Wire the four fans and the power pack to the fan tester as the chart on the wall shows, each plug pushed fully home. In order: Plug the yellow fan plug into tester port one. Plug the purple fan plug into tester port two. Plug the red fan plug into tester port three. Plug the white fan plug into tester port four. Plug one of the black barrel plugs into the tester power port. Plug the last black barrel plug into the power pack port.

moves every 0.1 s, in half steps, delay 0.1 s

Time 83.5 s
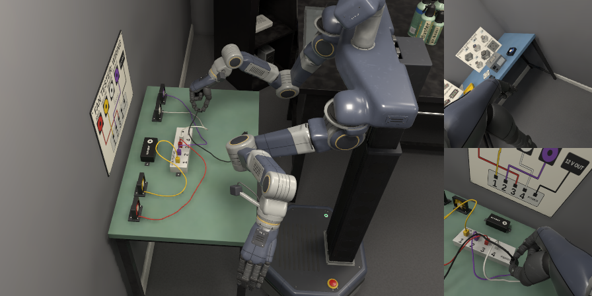C549 R475805564497595468401500510005t515532624i516559626m507545565r490542558l478541552e562804598 L517779391500600501542499591096t515512623i521394624m504394625r487393622l472396602e515767476

R458520504464500506500t501511497i502489496m500500498l500500499
R462530503464498506500t501512497i501488496
R468540502466498506500t502514496i502486495r500500499
R476546504467500505500
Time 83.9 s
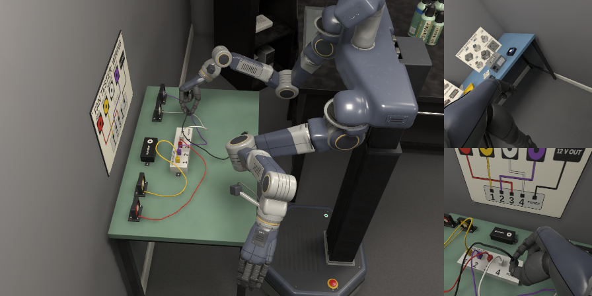C549 R464809564495582443400500509004t515532624i516558626m507545563r490543557l478541551e562804598 L517779391500600501542499591096t515512623i521394624m504394625r487393622l472396602e515767476

R484554502478500505500
R489558500490500502500
R497546499r500501499
R502530499
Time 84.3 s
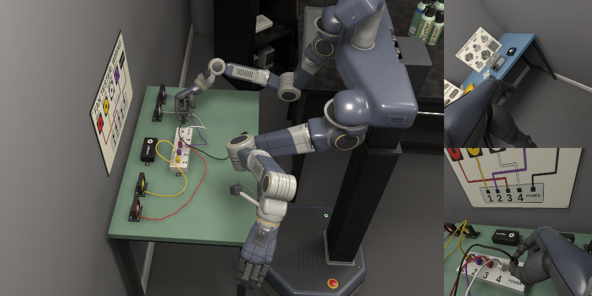C549 R460820564493571430400499508004t515533624i516559626m507545563r490543556l478541551e564806596 L517779391500600500542499591096t515512623i521394624m504394625r487393622l472396602e515767476

R502514499t502512496i502488496
Rt501508498i501492498
Rt501506498i500494498r500500501
Ri500493498m500500501r500499501l501500501
